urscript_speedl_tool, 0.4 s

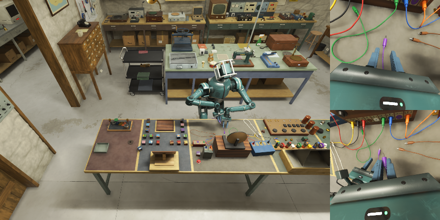R 603 1514 1333, 27 90 -35, -95 19 -24, 11. L 699 1643 1348, -12 76 -63, -98 -1 18, 31. Base. Camera 2500, -1 71 71, 100 2 0

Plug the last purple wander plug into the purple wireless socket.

speedl(in_tool([0.000, 0.000, 0.000, 0.00, 0.00, 0.00]), a=5) # right
rq_move(255) # right
speedl(in_tool([0.010, -0.001, 0.047, 0.00, 0.00, 0.00]), a=5) # left
rq_move(183) # left
set_base([0.000, 0.000, 0.000])
